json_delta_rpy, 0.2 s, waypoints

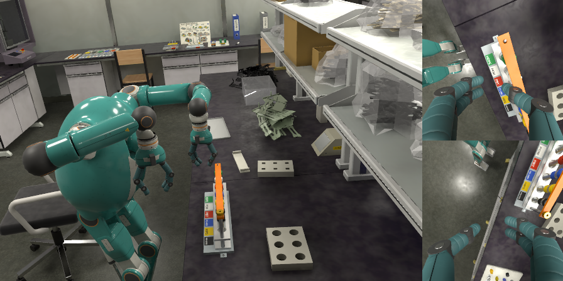R 360 -398 1100, 0 0 -100, 85 53 0, 42, tips 0 -30 146, 12 29 146, -12 29 147. L 434 -53 1007, 1 0 -100, 98 -21 1, 31, tips 0 24 145, 12 -24 147, -12 -23 146. Base. Camera 764 -1328 1702, -20 89 -42, 98 19 -8

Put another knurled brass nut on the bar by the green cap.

{"right": {"position": {"x": -0.1, "y": -0.1, "z": 0.0}, "thumb": {"thumb_x": 0.0, "thumb_y": 0.8, "thumb_z": -0.3}, "index": {"index_x": 0.0, "index_y": 0.1, "index_z": -0.1}, "middle": {"middle_x": 0.0, "middle_y": -0.1, "middle_z": 0.1}}, "left": {"position": {"x": -11.6, "y": 52.1, "z": -9.0}, "rotation": {"roll": 0.0, "pitch": 0.5, "yaw": 7.0}, "thumb": {"thumb_x": 0.0, "thumb_y": -0.6, "thumb_z": -0.1}, "index": {"index_x": 0.0, "index_y": -0.4, "index_z": -0.1}, "middle": {"middle_x": 0.0, "middle_y": 0.3, "middle_z": 0.0}}}
